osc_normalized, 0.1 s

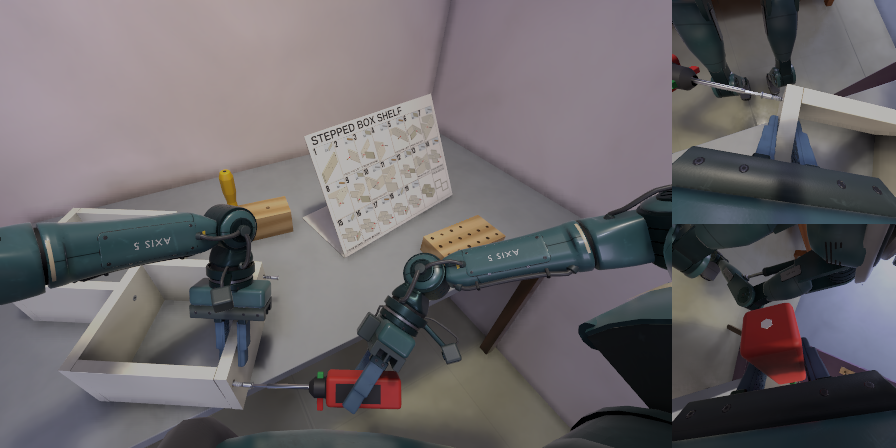R 261 -120 80, -37 75 -55, -58 28 77, 42. L 379 33 93, -47 22 -85, 42 91 0, 18. Base. Head -22 42. Camera 107 -32 579, 69 -28 -67, -37 -93 0

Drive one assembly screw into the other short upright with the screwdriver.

[0.000, 0.000, 0.000, 0.000, 0.000, 0.000, 0.42, -0.004, -0.008, 0.000, 0.000, 0.000, 0.000, 1.00, 0.000, 0.000, 0.000, 0.000, 0.000]
